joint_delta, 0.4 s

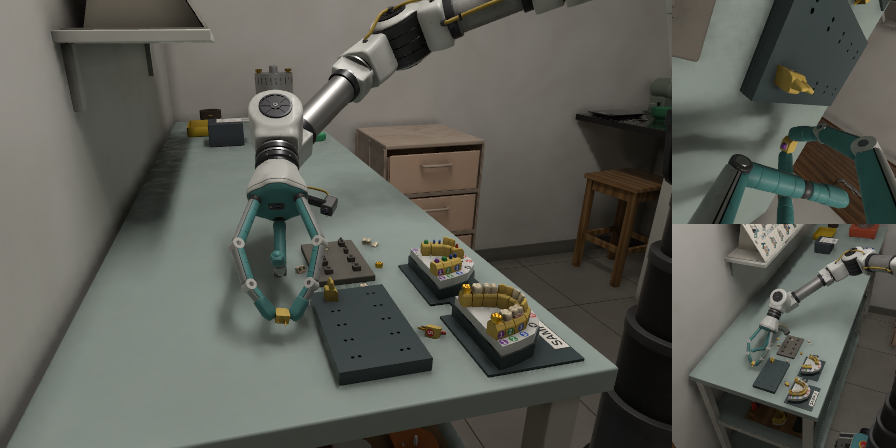R joints 70 37 -102 76 -37 37 91, 596 48 29, 5 80 -59, 4 59 81, 41, tips 0 53 154, 15 4 201, -10 7 200. Torso joints 403. Base. Camera 606 518 311, -15 -92 -36, -99 16 -1

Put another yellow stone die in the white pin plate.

R759460298626288477740485t500501500i495500499m506499498 T499 B500500500
